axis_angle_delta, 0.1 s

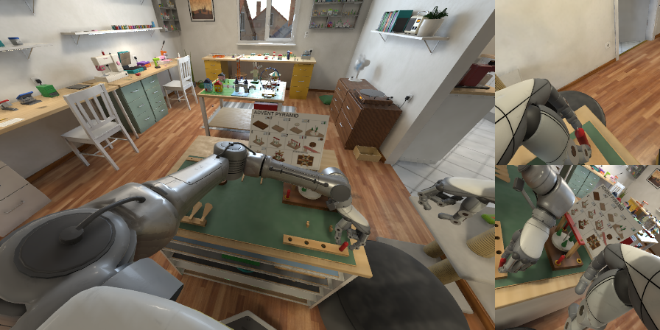R 603 -303 240, 0 0 -100, 52 85 0, 6, tips 17 35 123, 18 67 124, 7 47 80, -11 44 71. L 507 -145 66, -34 0 -94, -3 100 1, 13, tips 15 -30 134, 16 -72 135, 7 -47 80, -11 -44 71. Base. Camera 131 37 647, 66 35 -66, 47 -88 0

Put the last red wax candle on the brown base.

right position: 0.0 0.0 0.0; gripper: 0.6; thumb: 0.0 0.1 0.0; index: 0.0 -0.1 0.0; middle: 0.0 0.0 0.0; ring: 0.0 0.0 0.0
left position: 0.0 0.0 0.0; rotation: 0.16 -0.98 0.09 0.1; gripper: 1.0; thumb: 0.1 -0.3 0.0; index: 0.1 0.3 0.0; middle: 0.0 0.0 0.0; ring: 0.0 0.0 0.0
base: 0.0 0.0 0.0
